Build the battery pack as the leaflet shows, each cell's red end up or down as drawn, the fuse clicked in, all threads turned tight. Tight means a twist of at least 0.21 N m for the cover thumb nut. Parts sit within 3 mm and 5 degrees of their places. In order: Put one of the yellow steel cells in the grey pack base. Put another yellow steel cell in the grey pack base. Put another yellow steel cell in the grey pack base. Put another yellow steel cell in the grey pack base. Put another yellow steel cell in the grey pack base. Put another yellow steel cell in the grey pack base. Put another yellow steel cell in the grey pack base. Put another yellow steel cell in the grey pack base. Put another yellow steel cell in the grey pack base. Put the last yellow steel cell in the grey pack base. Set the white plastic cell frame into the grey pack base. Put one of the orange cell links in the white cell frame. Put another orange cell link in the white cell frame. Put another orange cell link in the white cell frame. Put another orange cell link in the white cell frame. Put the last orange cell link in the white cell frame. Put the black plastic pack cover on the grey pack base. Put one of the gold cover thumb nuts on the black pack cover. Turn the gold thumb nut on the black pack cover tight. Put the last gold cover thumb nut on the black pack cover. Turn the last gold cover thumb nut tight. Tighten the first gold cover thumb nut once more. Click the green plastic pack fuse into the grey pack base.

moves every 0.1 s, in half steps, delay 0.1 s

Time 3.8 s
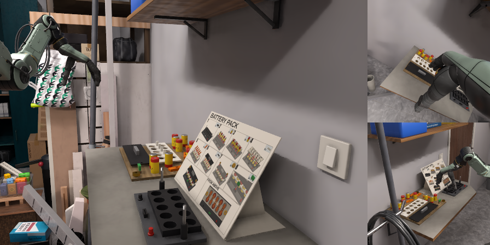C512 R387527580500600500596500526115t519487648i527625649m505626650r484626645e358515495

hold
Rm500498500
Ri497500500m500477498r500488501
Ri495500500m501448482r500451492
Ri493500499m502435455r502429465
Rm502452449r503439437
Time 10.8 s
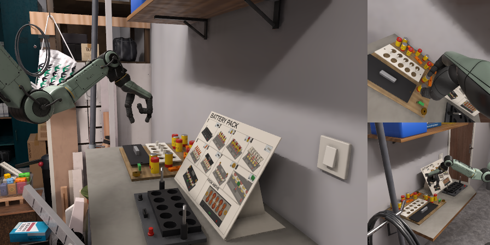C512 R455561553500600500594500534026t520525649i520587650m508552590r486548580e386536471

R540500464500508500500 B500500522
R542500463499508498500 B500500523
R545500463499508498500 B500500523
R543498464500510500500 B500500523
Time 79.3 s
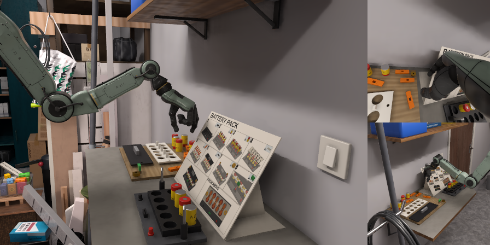C512 R502566539504599516597500476026t519525649i520588650m508552589r486548579e392542505

R536478596506514498500
R539478596508512497500
R541476595508512497500
R539476593508514497500
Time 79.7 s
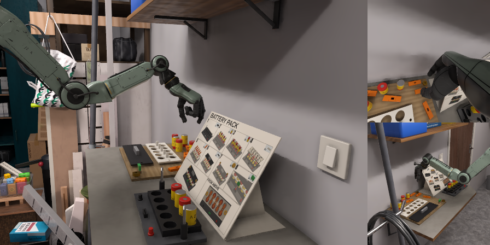C512 R510561561507598520594500466026t519525649i520588650m508552589r486548579e402533517

R536480583506512498500
R529486566505510496500
R517490542
R505496516502502499500
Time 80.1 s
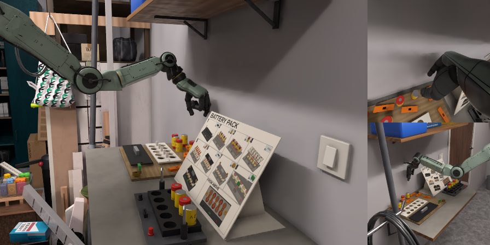C512 R518558578511597523591500458026t519525649i520588650m508552589r486548579e410521529

R501498502
R500500497
hold
hold
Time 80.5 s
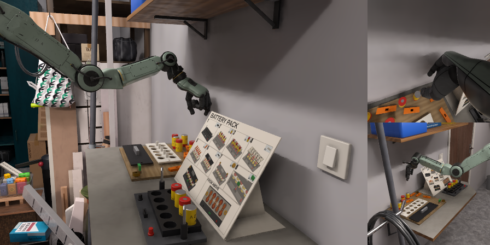C512 R518557579511597523591500458026t519525649i520588650m508552589r486548579e411519530

hold
R500508500e500508500
R499520498e500522500
R499534498e500536500
R500546500e497542500
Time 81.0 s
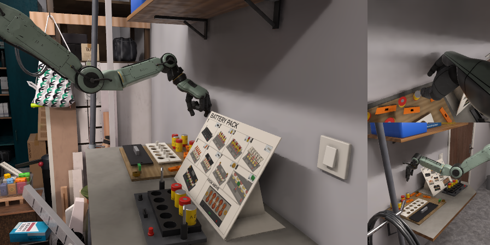C512 R518559579511597523591500458026t519525649i520588650m508552589r486548579e411521530

R501552502e497542500
R500546500e498542501
R500542500e498542501
R500540500e500542500
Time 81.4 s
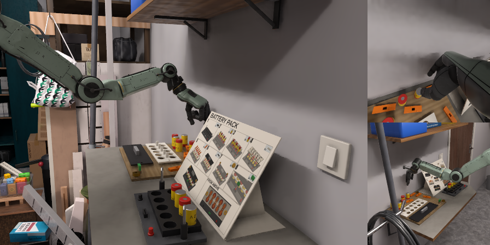C512 R518570579511597523591500458026t519525649i520588650m508552589r486548579e410530530

R500540500e500542500
R500540500e500542500
R500542500e498542501
R500540500e498542501
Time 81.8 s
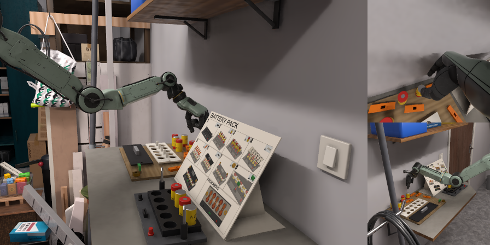C512 R518579579511597523591500458026t519525649i520588650m508552589r486548579e410540530

R500534500e500542500
R500524500e501536502
hold
R498502501
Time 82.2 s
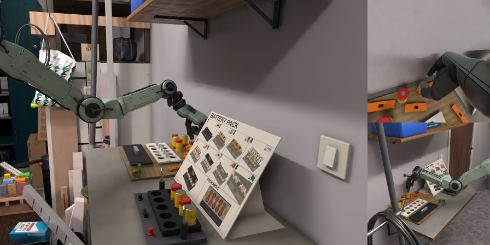C512 R518587579511597523591500458026t519525649i520588650m508552589r486548579e411548530

hold
hold
hold
R500522500
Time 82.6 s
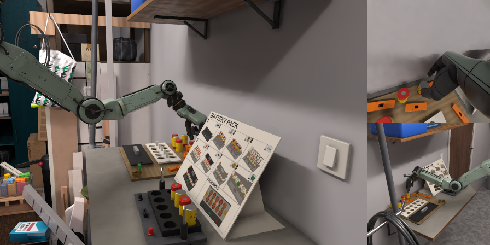C512 R518587579511597523591500458026t519525649i520588650m508552589r486548579e411549530

R499542498500502500500
R499548498
R500538500
R500524500
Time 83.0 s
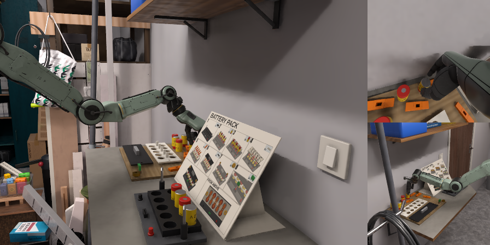C512 R518594579511597523590500457026t519525649i520588650m508552589r486548579e410550530

R498514501
hold
hold
hold
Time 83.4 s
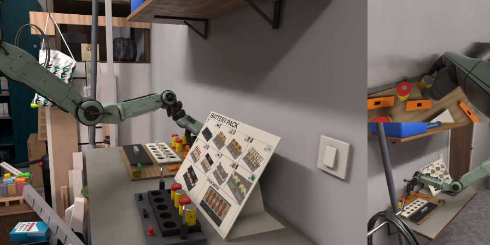C512 R518598579511597523590500457026t519525649i520588650m508552589r486548579e409550530

Rt500504500i500498500
Rt500506500i500494500
Ri500491501
Rt500505500i500496500
Rt500504500i500496500
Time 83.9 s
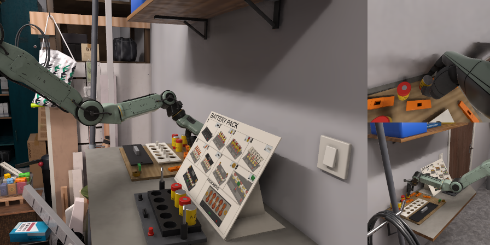C512 R518598579511597523590500457018t520530649i520582650m508552589r486548579e409550530

Rt500501499i500496499
Rt500507498i501489498m500500498r500500498
Rt501515496i503482495m500500496r500500496
R500484500t502520495i503479494
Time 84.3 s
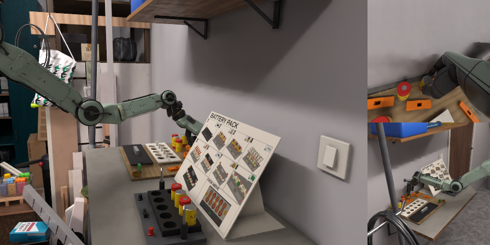C512 R518598579511597523590500457015t519532648i520579650m508552588r486548578e409550530

R499458498i503482495m500500496r500500496
R498432494i503482495m500500496r500500497
R492418483499498498500t502517495i503483495m500500496r500500497
R483422468500496497500t502515496i502485496m500500496r500501497
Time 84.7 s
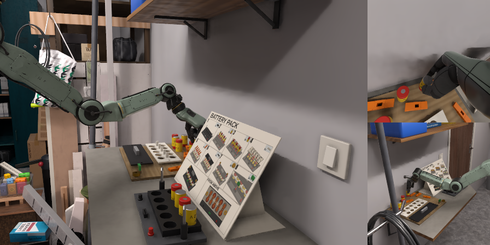C512 R518588578511597523590500457014t519533648i521578650m508553583r486548574e410550530

R474440450502494496500t502514496i502486496m500500496r500501497
R466460433501492494500t501513497i501487497r500501497
R458478419501490494500t501512497m500500497r500501497
R452492408501490494500i501488497m500501497
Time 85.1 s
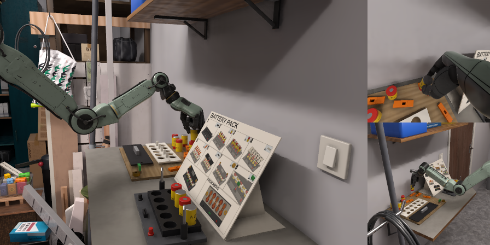C512 R511576566515596525592496462014t520533648i520579650m508553579r486550570e406557524

R452498406499490496500t501511498r500501498
R457500405500490497500t501510498i501489497r500502499
R460502402500490497500
R463502400500490497500t501509498i501491498
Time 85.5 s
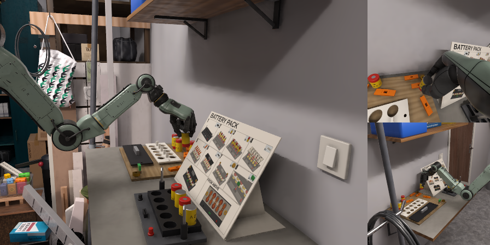C512 R502575546517595526595492469015t520532649i520578650m508554576r486551568e396569511

R467502399500490500500
R472500398500490500500
R476500397498490501500i501491498
R480500396500490503500t501508498
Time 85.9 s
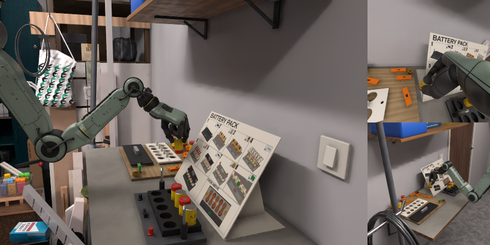C512 R495575524516595528597491476015t520532648i520579650m508554576r486552568e388575499

R488500396499490506500i501492498
R493500396498490507500
R499498397496490508500t501509498
R500502399496490508500t501510498i501491498
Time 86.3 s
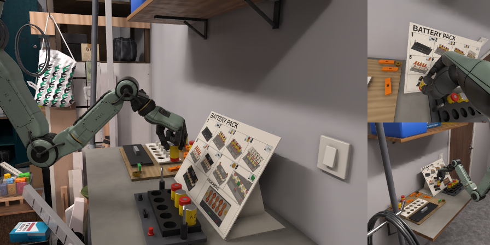C512 R492575501510595528598494484015t520532648i520579650m508554576r486552568e387576489

R500508402498490507500i501490497
R498520413496492505500
R498542436496494505500
R499556460t502512497i502489497
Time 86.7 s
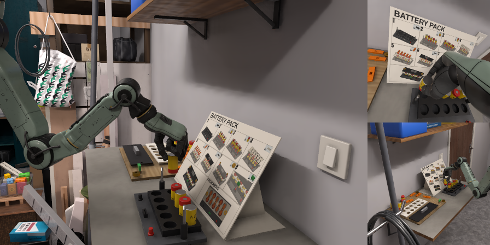C512 R492579481504596526600499491015t520532648i520579650m508554576r486552568e390574479

R499558483t502513497i502488497
R499546496t502514497i502487497
R499522498
hold
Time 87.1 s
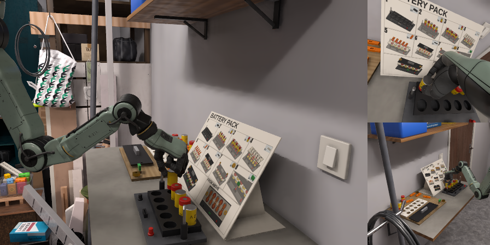C512 R492590477502597526600500492015t520533648i521579650m508554576r486552568e386576478

R500498500t501512497
Rt501510498i501488497
Ri501489497
Rt501509498
Rt501509498i501490497
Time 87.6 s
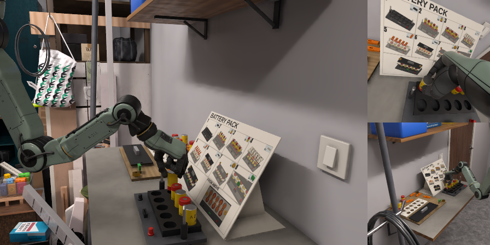C512 R492590477502597526600500491015t520532649i520579650m508554576r486552568e386576478

hold
R498502501500498500500t501510498
R500506500t501512497i501489497
R500508500i502488497
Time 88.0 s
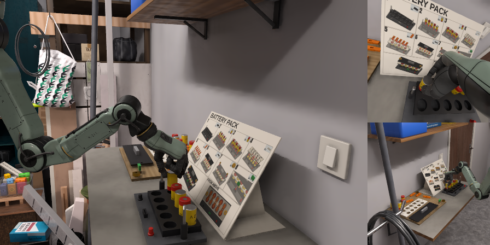C512 R492591477502597526600500492015t520532649i520579650m508554576r486552568e386576478

R500508500t502513497
R500508500i502487497
R500506500
R500506500t501513497
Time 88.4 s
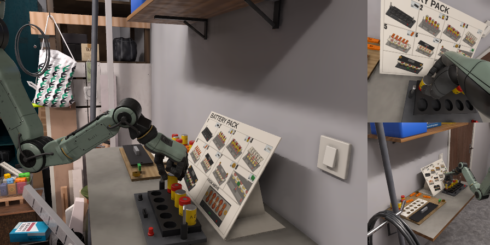C512 R492593477502597526600500492015t520532649i521579650m508554576r486552568e385576478

R500510500t501511497i502488497
R497514500
R497516500t501510498i502489497
R500514500t501511497i501489497
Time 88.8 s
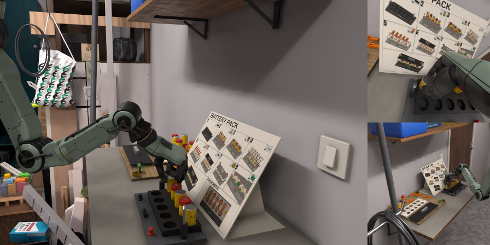C512 R491596477502597526600500492015t520532648i521579650m508554576r486552568e384577479

R500508500
Rt501512497i501488497
Rt501513497
Rt501514497i502487497
hold
Rt501513497
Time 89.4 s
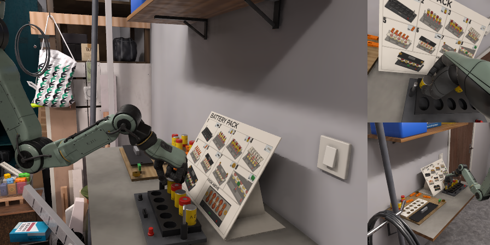C512 R492597477502597526600500492015t520533648i520579650m508554576r486552568e383577479

R500500500t500508498i501492498
Rt500501500i500498500
Rt500499500i500501500
hold
Rt500499500i500501500
Ri500501500
Rt500496500i499504500
Rt500493500i499507500m500499506r500498505
Rt500494500m500500507r500499506
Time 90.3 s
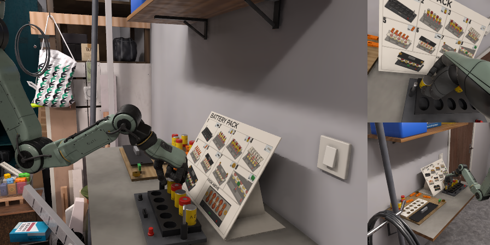C512 R492597477502597526600500492019t520530649i520582650m508554576r486552568e383577479

Rt500498500m500500507r500499506
Rm500500507r500499506
Rm500499506r500498505
R500490500r500498505
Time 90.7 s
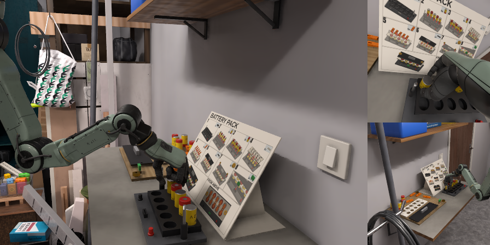C512 R492597477502597526600500492027t520525649i519588650m508553584r486550575e383577479

R500462500m500500503
R499436506
R499420518
R499422538500502500500
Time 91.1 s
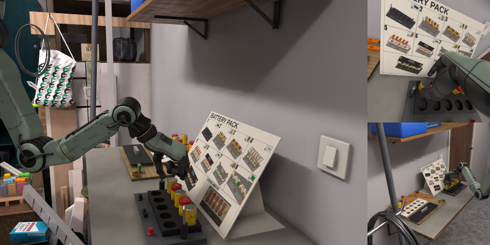C512 R492590477503597526600499492026t520525649i519588650m508552589r486548579e386576478

R499438564500504500500
R497460588501506502500
R497482601501506502500
R498498608500506500500
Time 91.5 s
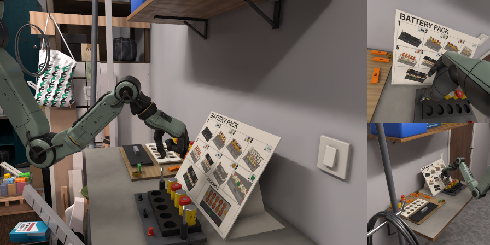C512 R491576490503596526599499489026t520525649i519588650m508552589r486548580e391574483

R500504608500506500500
R502504607500506500500
R505504608500506500500
R505506608500506500500
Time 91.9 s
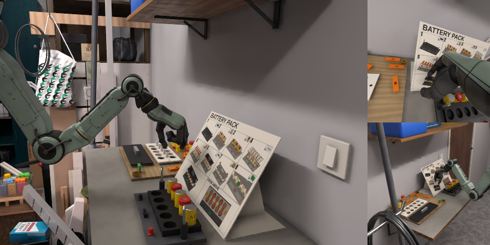C512 R491576514504597526599500484026t520525649i519588650m508552589r486548580e390574493

R509504607500508500500
R515504607502508499500
R516504606502506499500
R521504605500506500500
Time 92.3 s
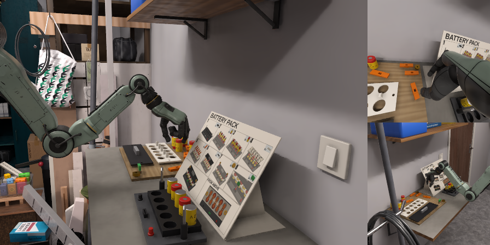C512 R494577538506597525598500478026t520525649i519588650m508552589r486548580e392572504

R525504604500506500500
R530504604502506499500
R533502601502506499500
R536502601500508500500
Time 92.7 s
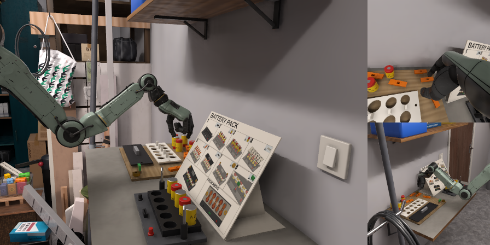C512 R499579561506597525596500474026t520525649i519588650m508552589r486548580e398566516

R539504599499508498500
R539504596500506497500
R536508589502506499500
R532514577502506499500
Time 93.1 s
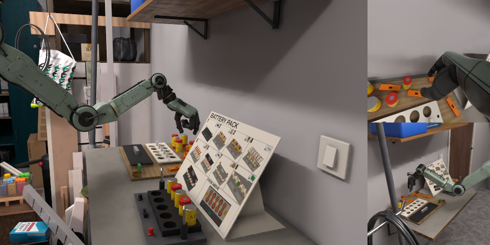C512 R507580583507597524595500469026t520525649i519588650m508552589r486548580e405554530

R520530552
R510544525
R505534506
hold
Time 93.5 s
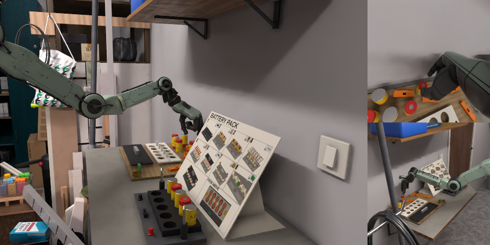C512 R512586596508597524594501466026t520525649i519588650m508552589r486548580e409545538

hold
R499500498
hold
hold
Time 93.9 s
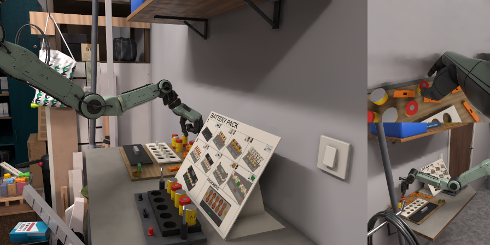C512 R512587596509597524594500466026t520525649i519588650m508552589r486548580e409546537

hold
R502520499500502500500
R502540499
R500544500
R500538500
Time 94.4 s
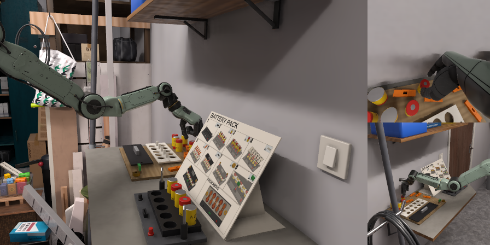C512 R512592595509597524594500465026t520525649i519588650m508552589r486548580e409546537

R500526500
R499514498
hold
hold
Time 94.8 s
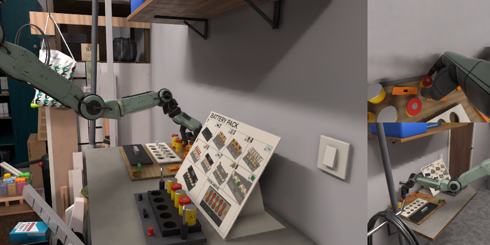C512 R513598595509597524594500465026t520525649i519588650m508552589r486548580e408546537

hold
Rt500503500i501494500
Rt500505500i501493500
Ri501493500
Rt499504500i500494500
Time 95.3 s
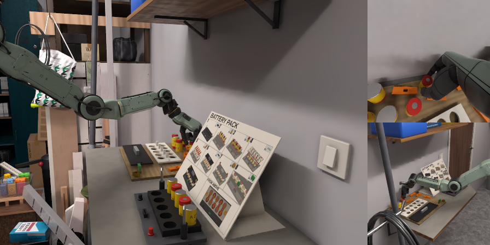C512 R512598595509597524594500465022t520527649i520584651m508552589r486548580e408547537

Rt499504500
Ri500498499
Rt500501500i501496499
Rt501506498i502489497m500500498r500500499
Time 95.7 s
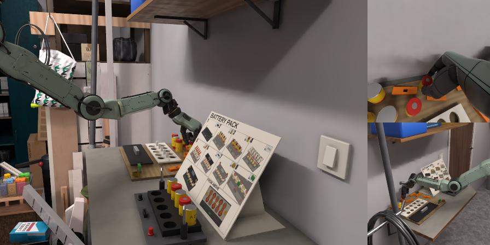C512 R513598595509597524594500465016t519531649i520580651m508552589r486548580e408547537

Rt501512497i502484496m500499496r500500496
Rt501515496i502483496
R499484498i502485496m500500496r500500496
R498456494m500500496r500500497
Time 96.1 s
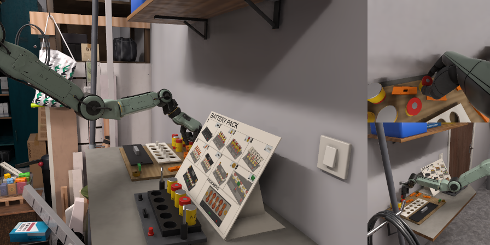C512 R512598595509597524594500465014t519531648i521577650m508552586r486548576e408547537

R493434478502504499500t502513497i502487496m500500496r500500497
R486428453500508500500t502512498i502488497m500500496r500501497
R481442429500512500500t501511498i501489497m500500496r500501497
R476464410500516500500t501510498i501490498m500500496r500501497
